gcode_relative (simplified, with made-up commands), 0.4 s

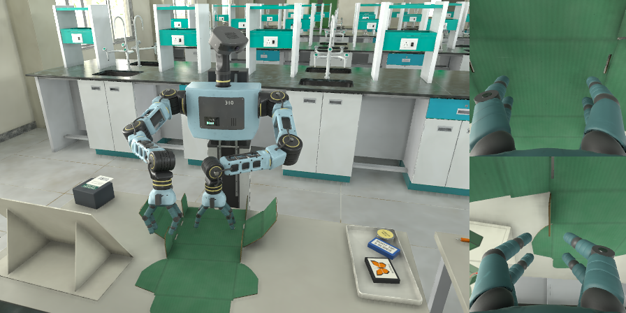R 640 -113 109, 26 1 -97, -3 100 0, 47, tips 19 -31 131, 19 32 131, -19 32 131, -19 -31 131. L 487 28 38, 0 0 -100, -3 100 0, 112, tips 19 66 131, 19 -66 131, -19 -66 131, -19 66 131. Base. Camera 1546 243 771, -91 -12 -40, -13 99 -1

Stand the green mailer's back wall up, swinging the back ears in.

T1 G91 G1 X5.5 Y2.4 Z-16.4 A0.0 B0.0 C0.0 S30.7
T1 M100 (thumb) 0.0 4.9 0.1
T1 M100 (index) 0.0 -5.5 0.1
T1 M100 (middle) 0.0 -4.9 0.1
T1 M100 (ring) 0.0 4.4 0.1
T2 G91 G1 X0.9 Y0.4 Z-19.7 A-0.2 B-0.3 C0.0 S111.7
